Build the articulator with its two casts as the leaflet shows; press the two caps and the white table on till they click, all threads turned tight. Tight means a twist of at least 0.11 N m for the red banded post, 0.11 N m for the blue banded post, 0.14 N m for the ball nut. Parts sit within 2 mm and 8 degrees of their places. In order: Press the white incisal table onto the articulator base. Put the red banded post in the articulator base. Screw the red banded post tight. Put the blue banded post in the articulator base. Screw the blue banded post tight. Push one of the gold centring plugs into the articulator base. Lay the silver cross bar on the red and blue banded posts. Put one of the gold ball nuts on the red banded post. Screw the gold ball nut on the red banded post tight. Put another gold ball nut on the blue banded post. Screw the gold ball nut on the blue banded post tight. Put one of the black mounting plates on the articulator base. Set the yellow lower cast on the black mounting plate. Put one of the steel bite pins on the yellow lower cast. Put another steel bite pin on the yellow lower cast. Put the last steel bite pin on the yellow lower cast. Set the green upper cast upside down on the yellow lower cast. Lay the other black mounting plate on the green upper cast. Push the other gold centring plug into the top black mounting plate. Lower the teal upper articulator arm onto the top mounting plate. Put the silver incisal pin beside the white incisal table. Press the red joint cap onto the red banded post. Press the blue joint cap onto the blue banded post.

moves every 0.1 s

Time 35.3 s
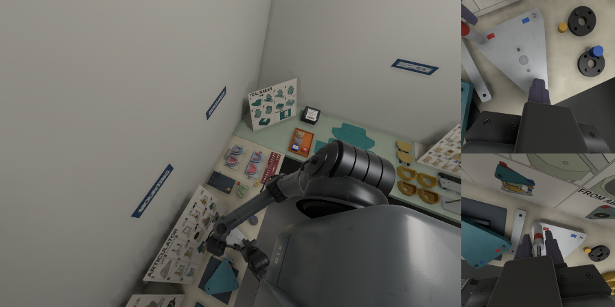C562 R485739241500600500485500599027e549652292 L519747243479591534585500552000e520650151

R500500501499449499500
R500500501499449500500
R500500500500449500500e469490516
R500500500500449499500
R500500500500448499500
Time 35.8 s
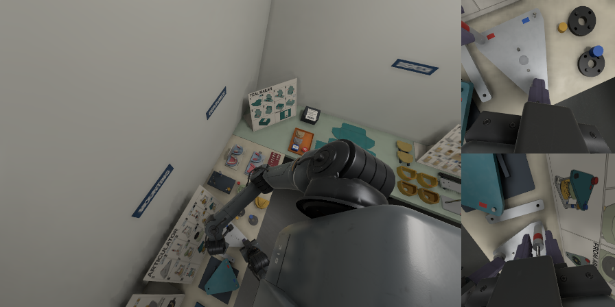C562 R485739241500600500409500541027e534647300 L519747243479591534585500552000e520650151

R500500500499448500500
R500500500499449500500
R500500501500449500500
R500500500500448500500
R500500501500452499500
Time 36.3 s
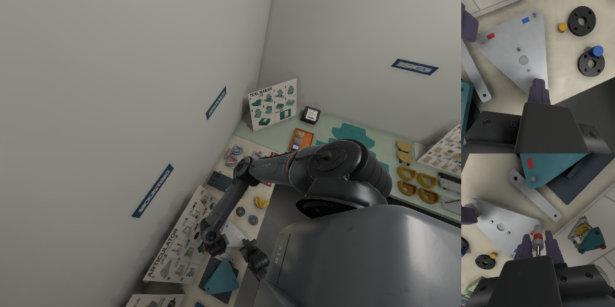C562 R485739241500600500416500446027e518640305 L519747243479591534585500552000e520650151

R500500501500471499500
R500499500500490500500
hold
R500500500500501500473
hold
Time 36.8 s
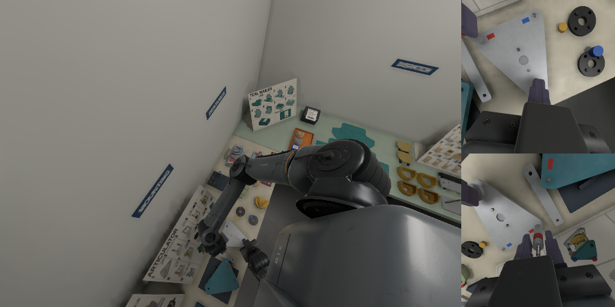C562 R485739241501600500427500432027e514638305 L519747243479591534585500552000e520650151

hold
R500500501
hold
hold
R500500500500504500500
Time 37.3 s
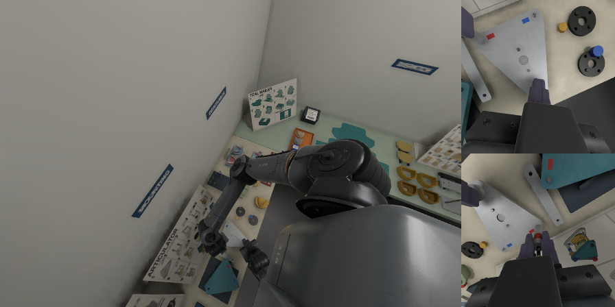C562 R485739241501600500426500433017e514638305 L519747243479591534585500552000e520650151

R500500500500523500500
R500500500500543500500
R500500500500553500500
R500500500500554500500e527514493
R500500500500554500500
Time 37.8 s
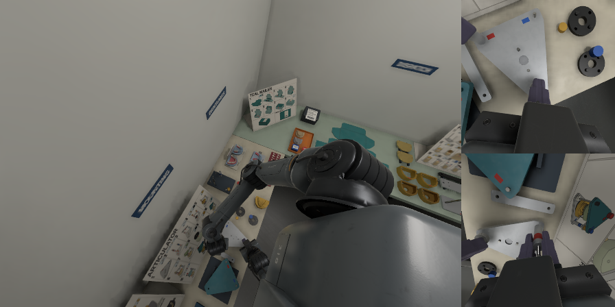C562 R484739242500600500401500513017e525644304 L517747244479591534585500552000e518650152

R500500500500554500500
R500500500500554500500
R500500500500554499500
R500500500500554499500
R500500500500554500500
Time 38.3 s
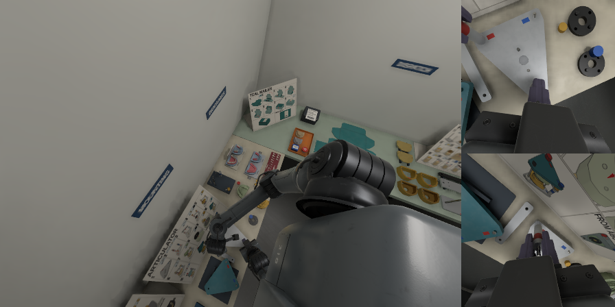C562 R484739242500600500462500593016e542650296 L517747244479591534585500552000e518650152

R500500500500553499500e524506483
R500500500500553499500
R500500500500554500500
R500499500500554500500
R500499500500553499500
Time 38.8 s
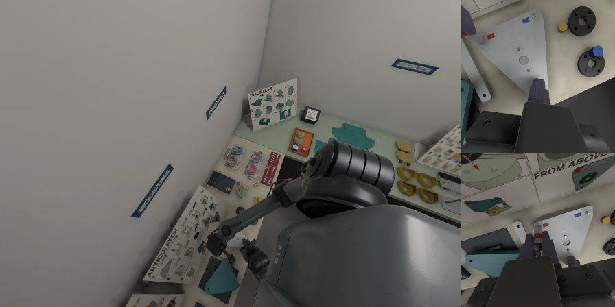C562 R484739242500600500561500579016e555653287 L517747244479591534585500552000e518650152

R500500500500553499500
R500499500500554500500
R500499500500554500500
R500499499500553500500e507500482 L500503500
R500500499500554500500
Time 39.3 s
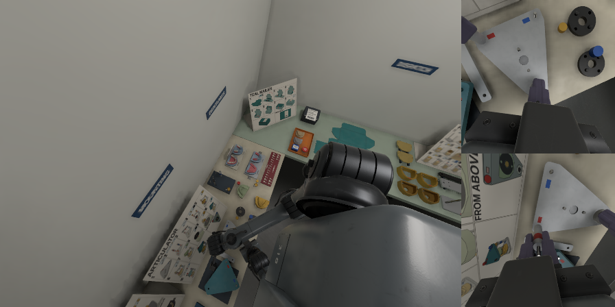C562 R485739241500600500599500488016e562653276 L519747243479591534585500552000e520650151

R500499499500554500500
R500499499500553500500e502499479
R500499499500553500500
R499500499500554499500
R499499499500553500500e497496472
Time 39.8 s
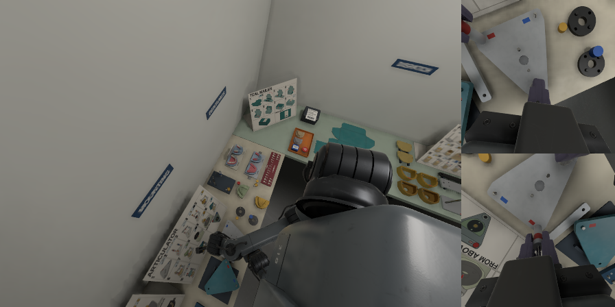C562 R485739241501600500539500408016e564652263 L519747243479591534585500552000e520650151

R500499499500553500500
R499499499500553500500e494494469
R500499499501549500500e495496481
R500499500500530500500e497499494
R500499500500510499500
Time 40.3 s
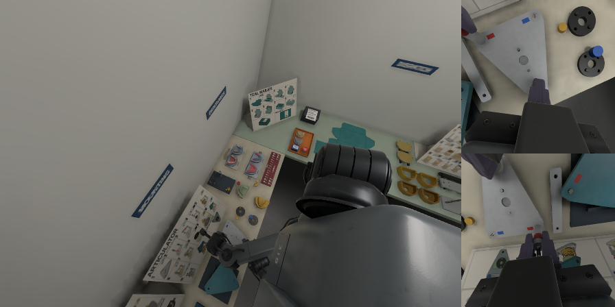C562 R485739241500600499462500408016e563649251 L519747243479591535585500552000e520650151

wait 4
R499499500500500500500
hold
hold
R499498500500500500510
hold
hold
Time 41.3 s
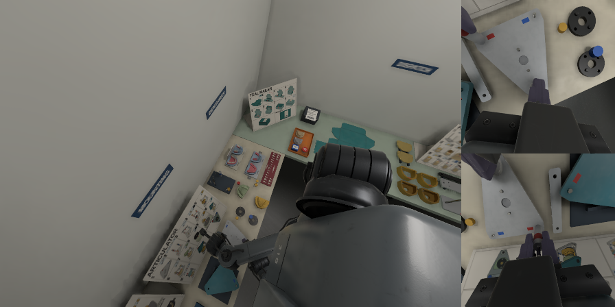C562 R484739242500600500461500408021e561649251 L517747244479591535585500552000e518650151

hold
hold
R501501500
R501501500500487500500e500500501
R500500500500465500500e501501506
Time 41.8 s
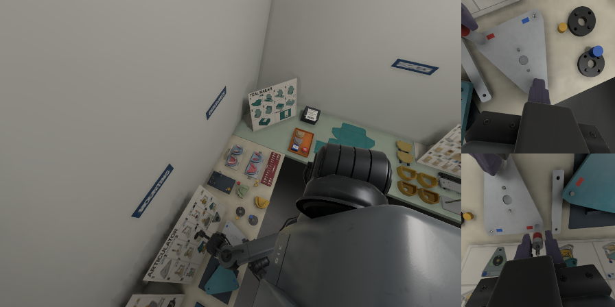C562 R485739241501600500477500403026e562650251 L519747243479591535585500552000e520650151

R500500501500451500500
R500500501500447500500
R501500501500446500500
R500500500499446500500
R500500500499446500500e502503528
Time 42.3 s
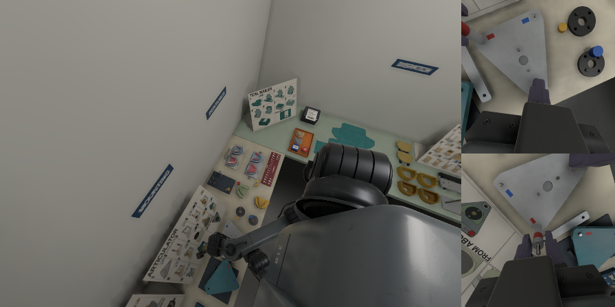C562 R485739241501600500571500430026e563652265 L519747243479591535585500552000e520650151

R500500500499446500500
R500500501499447500500
R500500500499447500500
R501500500499447500500
R500500500499446500500
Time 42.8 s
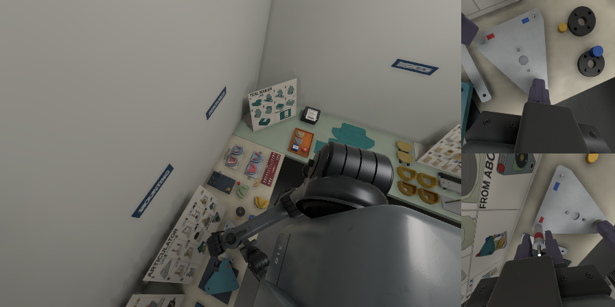C562 R485739241500600500596500527026e562653277 L519747243479591535585500552000e520650151

R500500500499446500500e489500519
R500500501500447500500
R500500501500447500500
R500500499499447499500
R500500500499447499500
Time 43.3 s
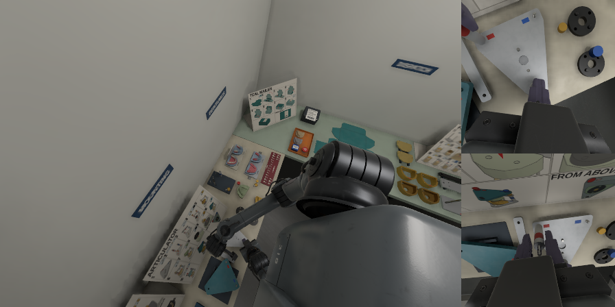C562 R485739241500600500525500597026e554653287 L519747243479591535585500552000e520650151

R500500501499447500500
R500500500500447500500
R500500500500447500500e471494517
R500500500500446499500
R500500501500446499500
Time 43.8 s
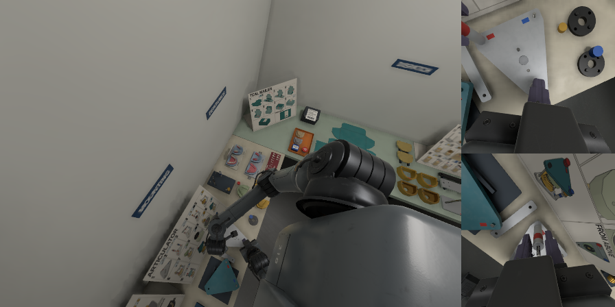C562 R485739241500600500429500570026e540650296 L519747243479591535585500552000e520650151

R500500499499447499500
R500500501499447499500
R499500500499447500500
R500500500500446500500
R500500500500446500500
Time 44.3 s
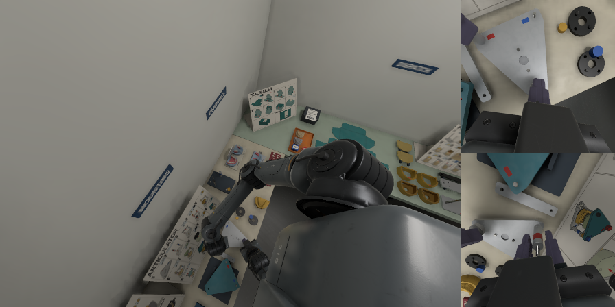C562 R485739241500600500403500474026e524643303 L519747243479591535585500552000e520650151

R500500500500447500500
R500500501500460500500
R500499500500481499500
hold
R500500500
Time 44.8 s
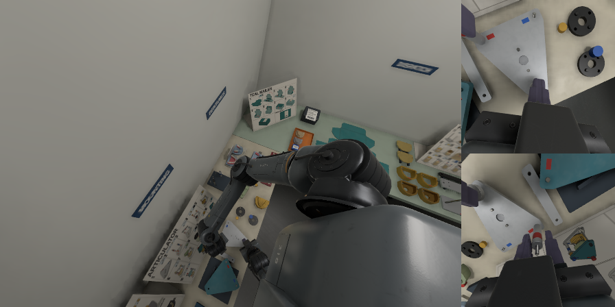C562 R485739241501600500426501433026e515638304 L519747243479591535585500552000e520650151

R501500501500500500473
hold
R500500500
hold
hold
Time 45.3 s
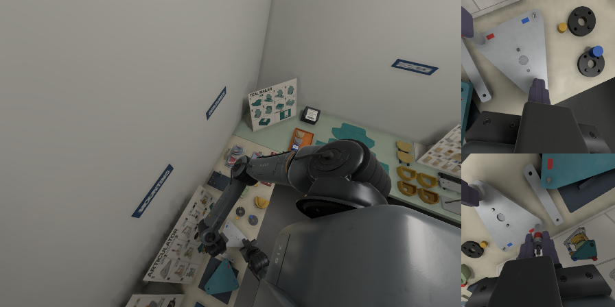C562 R485739241501600500426501432017e515638304 L519747243479591535585500552000e520650151

hold
R499500500500513500500
R499500500500535500500
R499500499500550500500e523513496
R499500499500554500500
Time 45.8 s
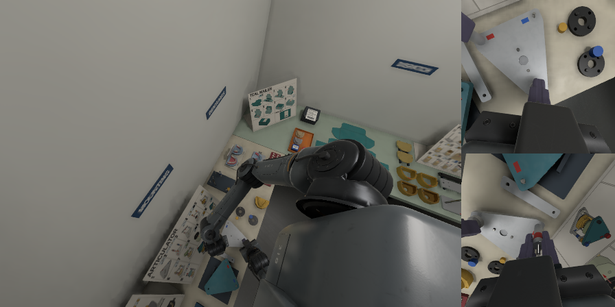C562 R484738242501600500402501482017e520642304 L517747244479591535585500552000e518650151

R499500500500554500500
R499500500500554500500
R499500500500555500500
R499500500500554500500
R498500500500554500500
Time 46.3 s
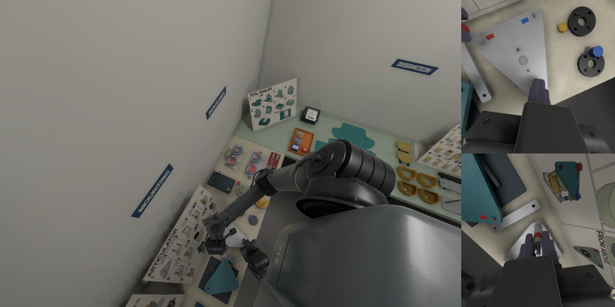C562 R484738242500600500435500576017e537649298 L517747244479591535585500552000e518650151

R498500500500554500500
R498500500500554500500
R498500500500554499500
R498500500500554499500
R498500500500554500500
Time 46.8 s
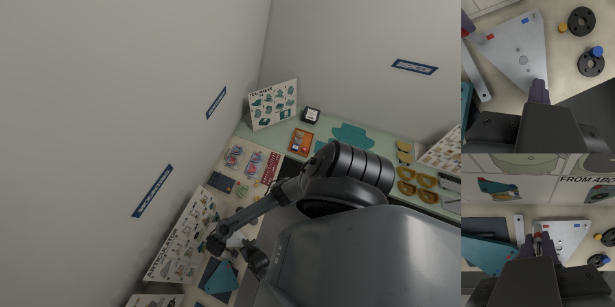C562 R484738242501600500534500594017e552652288 L517747244479591535585500552000e518650152

R498500501500554500500e515501486
R498500501500553500500
R498500501500553500500
R498500501500554500500
R499500501500554500500
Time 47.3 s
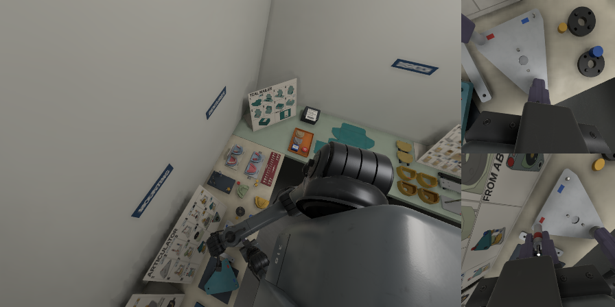C562 R484739242500600500598500518017e560653279 L517747244479591535585500552000e518650152

R499500501500553500500
R499500501500553500500
R499500500500554500500e503499480
R499500500500554500500
R499500500500553500500
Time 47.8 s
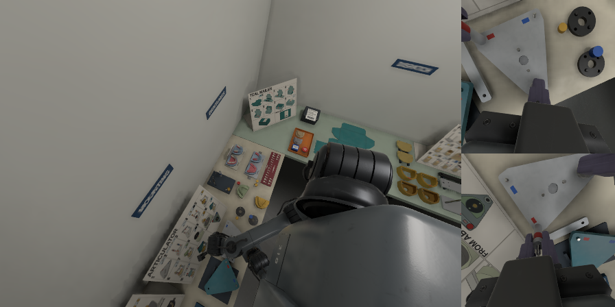C562 R485739241501600500565500424017e564653267 L518747243478591535585500552000e520650151

R499500500500553500500
R500499500500554500500e498495469
R500499499500554500500
R500500499500553500500e497495477
R500500498500541500500e499498493
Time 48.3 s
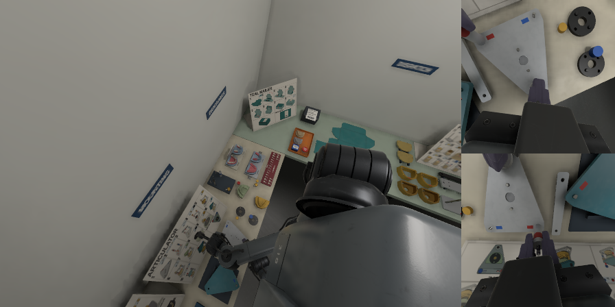C562 R485739241501600500470500405017e562650251 L519747243479591535585500552000e520650151

R500499500500519500500
hold
hold
R500500500500499500510
hold
hold
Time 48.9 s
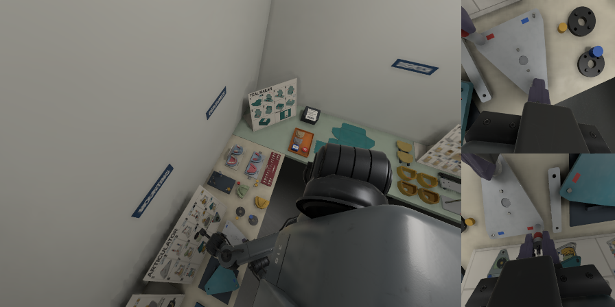C562 R485739241501600500461500408025e562650251 L519747243479591535585500552000e520650151

hold
R500500500500496500500
R500500500500477500500e500500502
R500500501500457500500
R500500500500448500500
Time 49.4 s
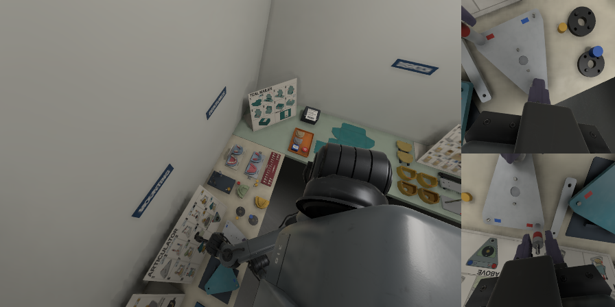C562 R485739241501600500505500400027e562650254 L519747243479591535585500552000e520650151

R501500501500446500500
R500500500499446500500
R500500500499446500500
R500500500499446500500
R501500500499447500500
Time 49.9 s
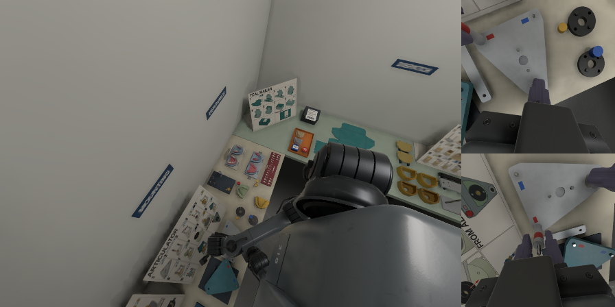C562 R485739241501600500589500455027e563653269 L519747243479591535585500552000e520650151

R500500501499447500500
R500500500499446500500e495501522
R500500500499446500500
R500500501499447500500
R500500500499447500500
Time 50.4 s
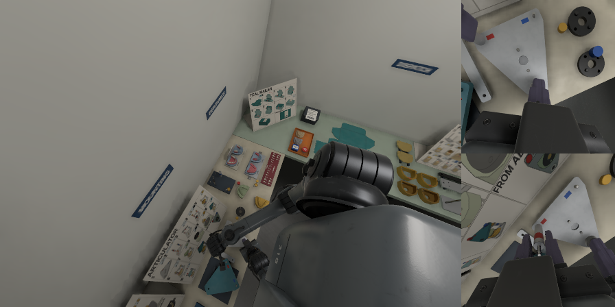C562 R485739241500600500584500555027e560653281 L519747243479591535585500552000e520650151

R500500500500446500500
R500500500500446499500
R500500500499447499500e481499515
R500500500499447500500
R500500501500446500500
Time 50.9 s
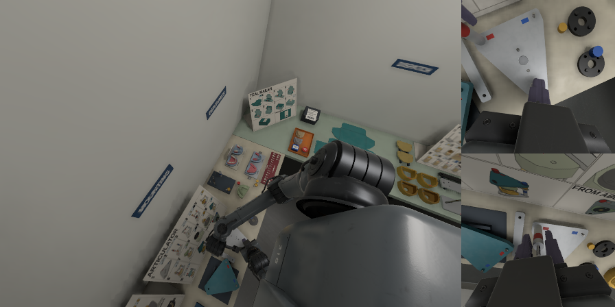C562 R485739241500600500495500600027e551652290 L519747243479591535585500552000e520650151

R500500500500446499500
R500500500500447499500
R500500500499447500500
R500500500499447500500
R500500500500447499500
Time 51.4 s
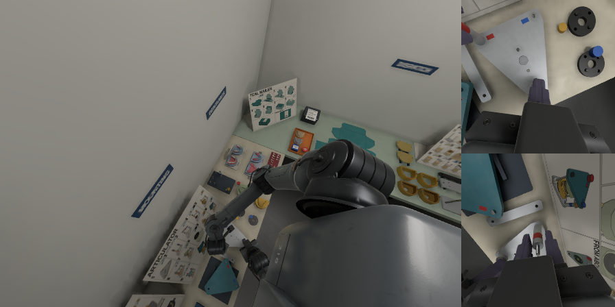C562 R485739241500600500411500546027e536648299 L519747243479591535585500552000e520650151

R500500500500446499500e466486512
R500500500499446500500
R500500500500447500500
R501500499500447499500
R500500500500450499500
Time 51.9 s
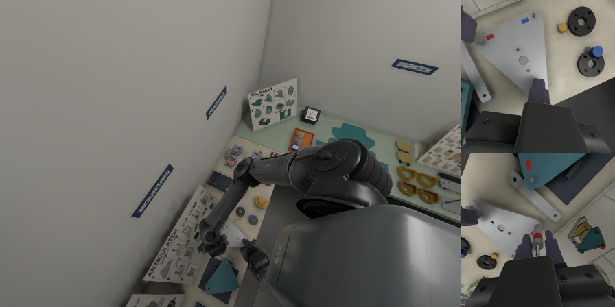C562 R485739241501600500415501447027e518640304 L519747243479591535585500552000e520650151

R500500502500469500500
hold
hold
R500500500500500500473
R500500500500500500500
hold
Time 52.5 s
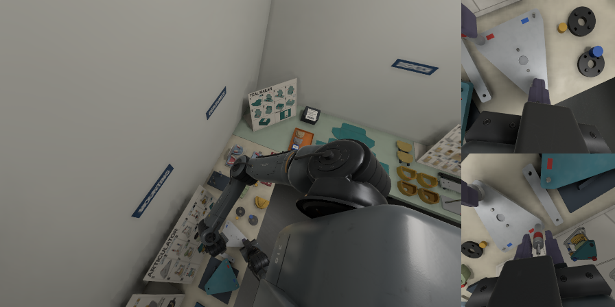C562 R485739241500600500426500432026e514638305 L519747243479591535585500552000e520650151

hold
hold
hold
R500500500500504500500
R500500500500523500500
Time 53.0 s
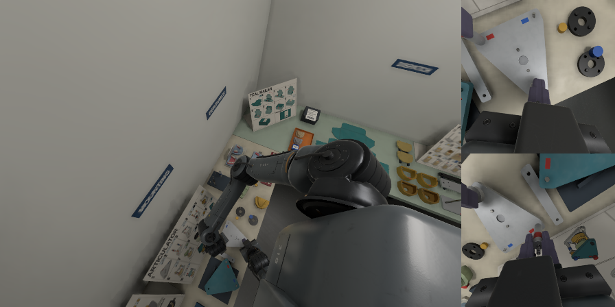C562 R485739241500600500422500438017e515638305 L519747243479591535585500552000e520650151

R500500499500544500500
R500500499500553500500
R499500500500554500500
R499500500500554500500
R499500500500554500500e528512489
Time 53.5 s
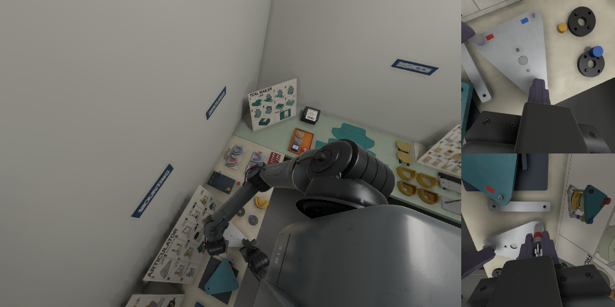C562 R484739242500600500406500534017e529646302 L517747244479591535585500552000e518650152

R499500500500554500500
R499500500500554500500
R498500500500554500500
R498499500500554500500
R498499501500553500500
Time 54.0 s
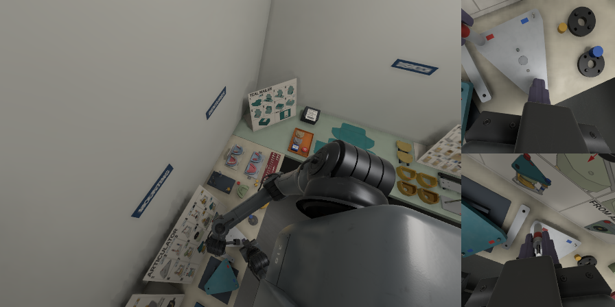C562 R484739242500600500483500598017e546651294 L517747244479591535585500552000e518650152

R498499501500553499500
R498499501500554499500e519503483
R498499501500554500500
R498499501500554500500
R499499500501553500500
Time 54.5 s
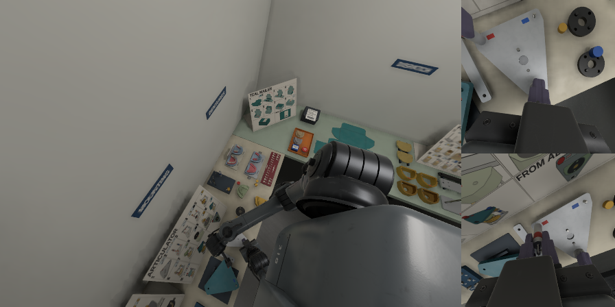C562 R484739242501600500576500564017e557653284 L517747244479591535585500552000e518650152

R499499500500553500500
R499499500500554500500
R499499500500554500500
R499499500500553500500e505500483
R500499499500553500500
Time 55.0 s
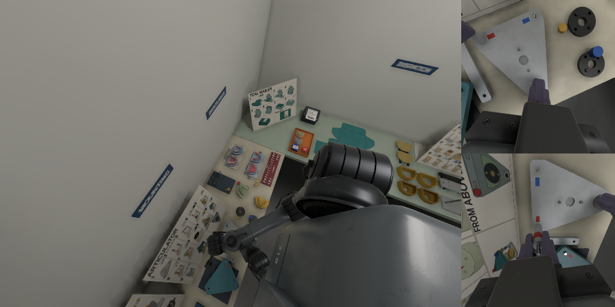C562 R485739241500600500594500467017e563653274 L518747243478591535585500552000e520650151

R500499499500553500500
R500499499500554500500
R500500499500554499500e498497474
R500499499500553499500
R500499499500553500500
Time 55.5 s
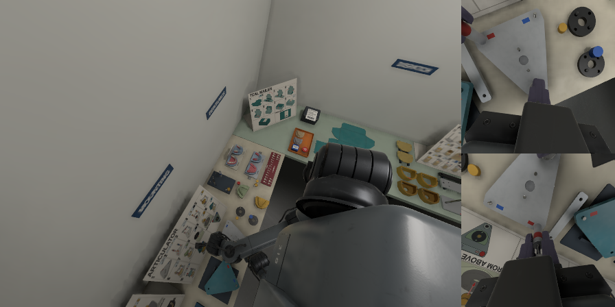C562 R485739241500600499519499402017e564651259 L518747243478591535585500552000e520650151

R501499499500553500500e495494472
R501500498501549499500e496497487
R501500499501531499500e497500497
hold
hold
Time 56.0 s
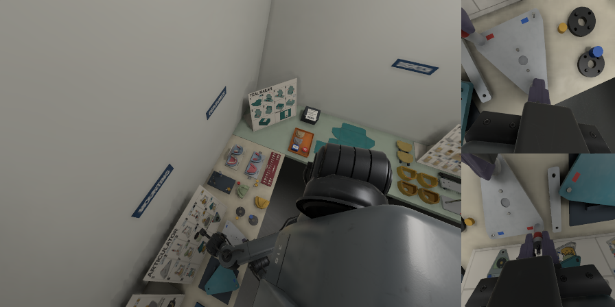C562 R485739241500600500461500408017e563650251 L518747243479591535585500552000e520650151

hold
R501499500500500499510
hold
hold
hold
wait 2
